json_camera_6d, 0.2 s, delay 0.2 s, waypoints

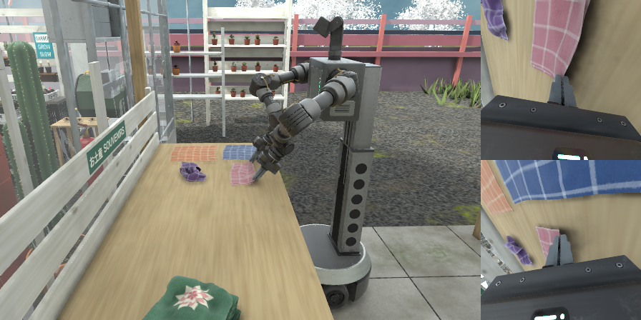R 62 1 1840, -61 75 26, 79 56 25, 2. L 72 85 1626, -62 74 26, 79 56 25, 2. Base. Camera 1486, 0 -93 -36
{"right": {"position": [0.062, 0.001, 1.840], "rotation": [-0.045, -0.357, 0.933, 0.790, 0.559, 0.252], "gripper": 0.002}, "left": {"position": [0.072, 0.085, 1.626], "rotation": [-0.038, -0.360, 0.932, 0.787, 0.564, 0.250], "gripper": 0.002}, "base": [0.000, 0.000, 0.000]}

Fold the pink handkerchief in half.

{"right": {"position": [0.068, 0.007, 1.843], "rotation": [-0.045, -0.360, 0.932, 0.768, 0.584, 0.263], "gripper": 0.016}, "left": {"position": [0.077, 0.090, 1.628], "rotation": [-0.038, -0.362, 0.931, 0.763, 0.592, 0.261], "gripper": 0.016}, "base": [0.000, 0.000, 0.000]}
